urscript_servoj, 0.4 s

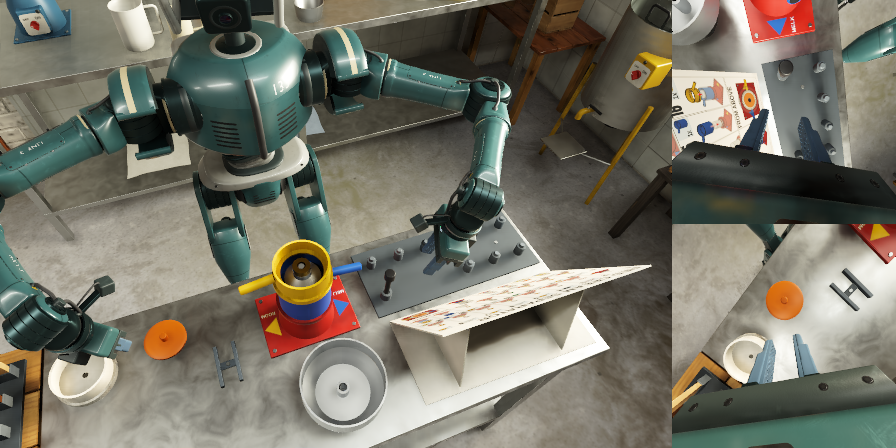R joints 92 69 -94 96 -76 94 -118, 413 -365 149, -20 16 -97, 59 81 1, 26. L joints 83 58 -81 97 -79 91 -76, 453 264 158, -12 -22 -97, -91 42 1, 42. Torso joints 413. Base. Camera 844 -93 926, -57 21 -80, 35 94 1
servoj([1.5998, 1.2100, -1.6474, 1.6672, -1.3295, 1.6356, -2.0514]) # right
rq_move(195) # right
servoj([1.4429, 1.0113, -1.4101, 1.6904, -1.3840, 1.5816, -1.3178]) # left
rq_move(157) # left
set_torso([0.413])
set_base([0.000, 0.000, 0.0000])

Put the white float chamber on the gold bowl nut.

servoj([1.5054, 1.2334, -1.7081, 1.4785, -1.3694, 1.5344, -2.2830]) # right
rq_move(191) # right
servoj([1.4397, 1.0117, -1.4117, 1.6906, -1.3861, 1.5779, -1.3191]) # left
set_torso([0.415])
set_base([0.000, 0.000, 0.0001])
